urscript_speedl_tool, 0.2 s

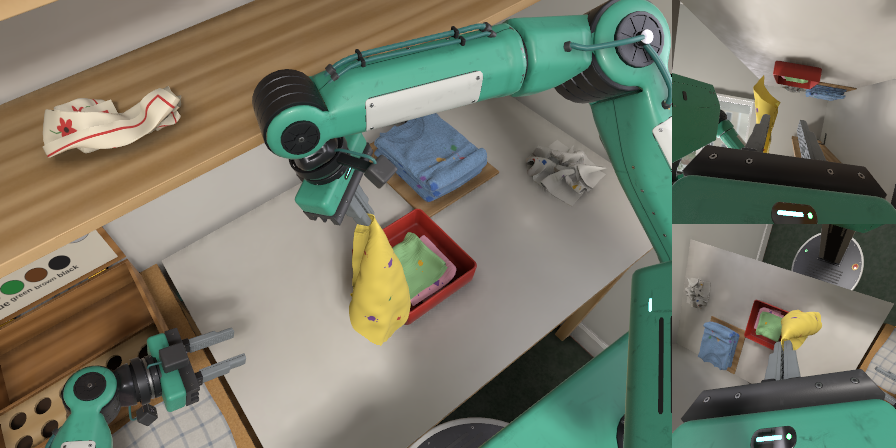R 4 520 385, 35 94 5, -40 20 -89, 2. L -220 730 277, 82 34 46, -50 1 87, 41. Base. Camera 938, -5 81 58, 100 7 0

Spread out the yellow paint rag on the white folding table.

speedl(in_tool([-0.006, 0.005, -0.005, 0.10, -0.07, -0.35]), a=5) # right
rq_move(255) # right
speedl(in_tool([0.000, 0.000, 0.000, 0.00, 0.00, 0.00]), a=5) # left
rq_move(160) # left
set_base([0.000, 0.000, 0.00])
